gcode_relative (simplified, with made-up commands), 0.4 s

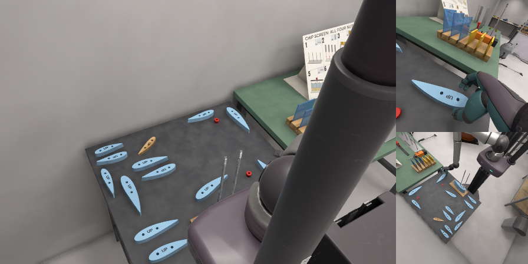R 326 -364 41, 34 6 -94, 16 -99 0, 53, tips 15 13 124, 24 81 125, 6 81 125, -10 40 65, -21 39 59. Base. Camera -154 333 1041, 61 -37 -71, -48 -88 4

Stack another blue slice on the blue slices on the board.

G91 G1 X0.2 Y-1.7 Z-17.6 A0.0 B0.0 C0.0 S47.5
M100 (thumb) 0.1 -0.7 0.1
M100 (index) 0.0 -0.9 1.0
M100 (middle) 0.0 -1.4 0.0
